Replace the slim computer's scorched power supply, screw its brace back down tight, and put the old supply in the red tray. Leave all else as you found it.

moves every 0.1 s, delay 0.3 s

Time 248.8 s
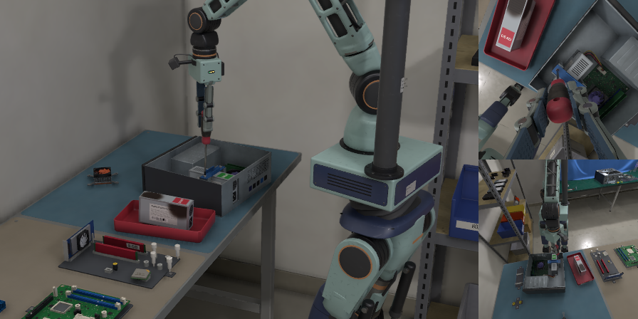C523 R477676730499600500469500595029e536559685

R501495500501498499500
R501494501500471499500
R499497500500452500500
R498499500500444500500
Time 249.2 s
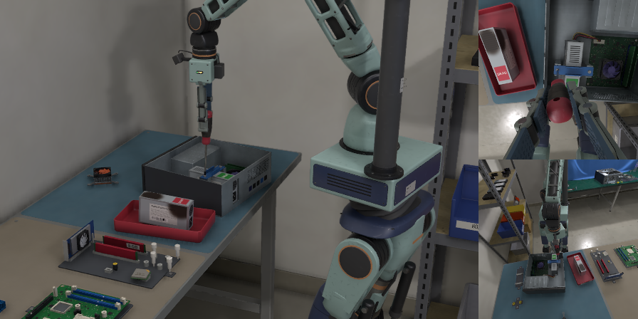C523 R477676730500600500521500598029e535560681

R499499499500444500500
R499499499499442500500
R498499500499442500500
R498499500500442500500
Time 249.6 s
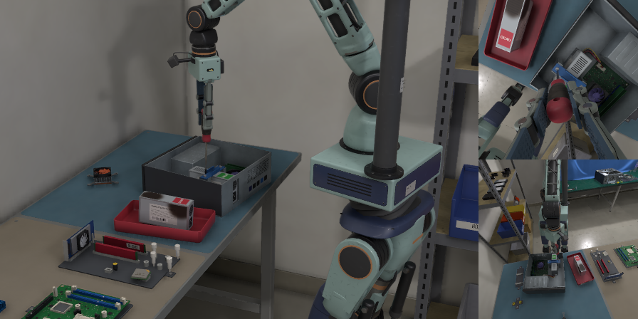C523 R477674730500600500454500589029e537559685

R499500499500442500500
R499500498500442500500
R499500498500443500500
R499499498500442500500
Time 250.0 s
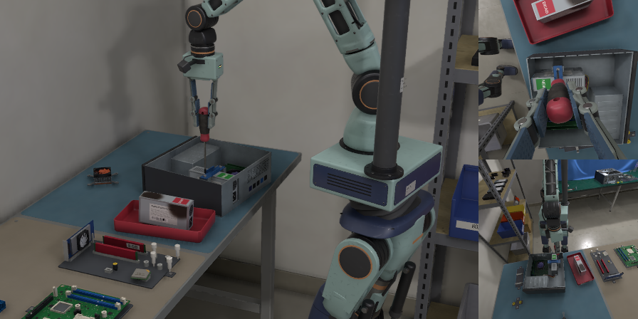C523 R476674730500600500403500523029e539558690

R500499498500443500500
R500499498500442500500
R500500499500443500500
R499500499500442500500
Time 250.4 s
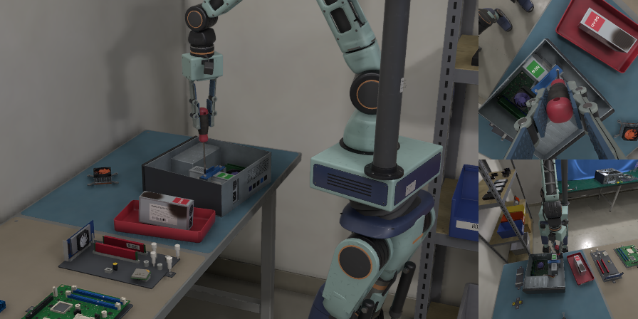C523 R476674729500600500419500441029e541557693

R500500498500443500500
R500499498500442500500
R500499498500442500500
R500499499500443500500e502500505
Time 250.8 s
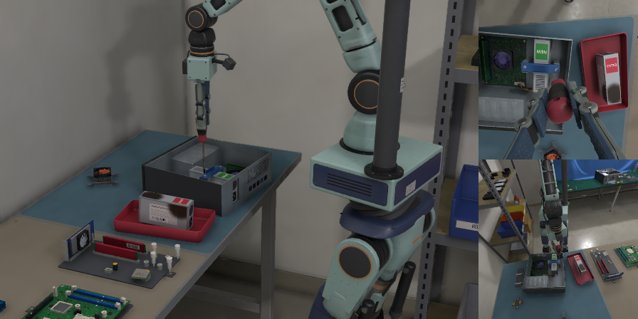C523 R476674728500600500491500400029e543557697

R501500499500444500500
R501500499500443500500
R501500500500447500500
R500499500500465500500
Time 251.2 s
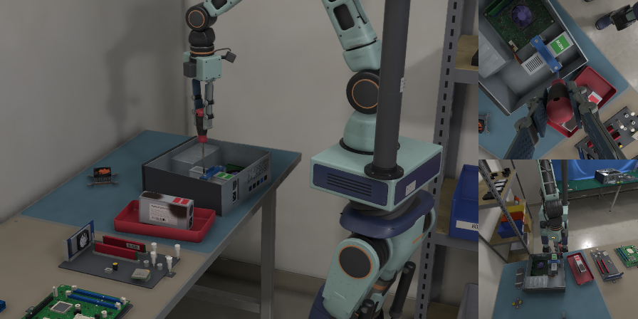C523 R476674728500600500570500428029e545557700

hold
hold
R500500500
hold
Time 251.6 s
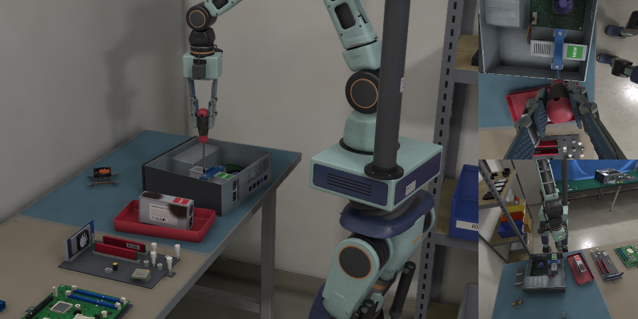C523 R476674727500600500598500482029e546557703

R502502503500501500500
R503503506500503500500
R502504505
R500505502500502500500
R500506500
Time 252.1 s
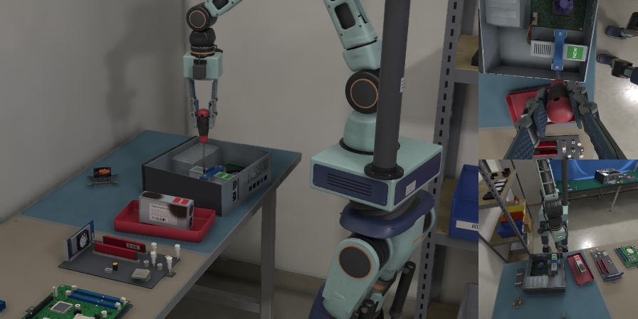C523 R477674728500600500598500481029e546557703

R500506500501504500500
R500504500500520500500
R499504500500538500500
R499504500500549500500
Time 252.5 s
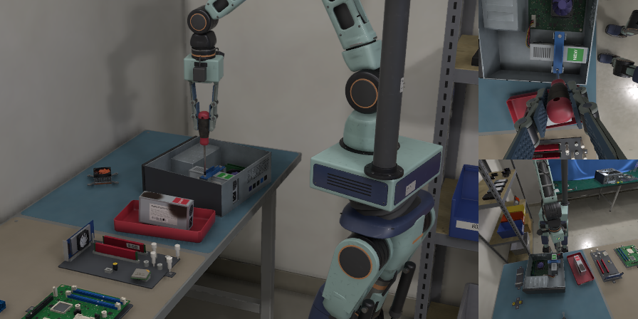C523 R477676729500600500597500478029e545558704

R499504500500553500500
R499504501500554500500
R499504501500554499500
R500504501500556500500
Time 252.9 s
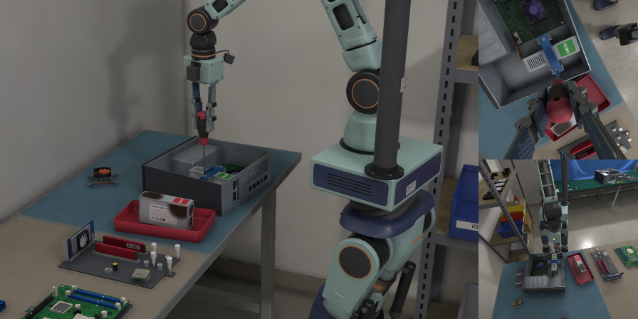C523 R477676729500600500569500428029e544557702

R500504501500556500500
R500504501500554500500
R500504501500554499500
R500504501500554499500
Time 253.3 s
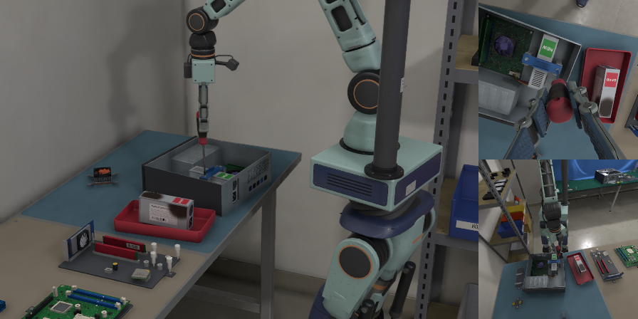C523 R476676729499600500496500400029e542557699

R501504501500555499500
R501504501500556499500
R501504500501556499500
R501504500501555499500
